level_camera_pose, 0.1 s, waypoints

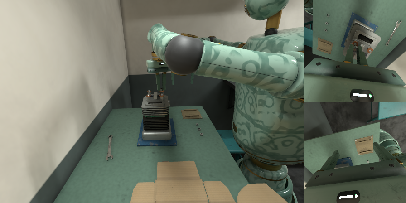R 171 277 959, 0 100 0, 100 0 -4, 104. L 28 213 672, 1 100 0, -99 1 -16, 12. Base. Camera 458, -2 38 92, 100 6 0
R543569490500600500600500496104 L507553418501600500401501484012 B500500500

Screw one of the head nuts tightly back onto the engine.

R543569490501600500600499497104 L507558418501600500401501485000
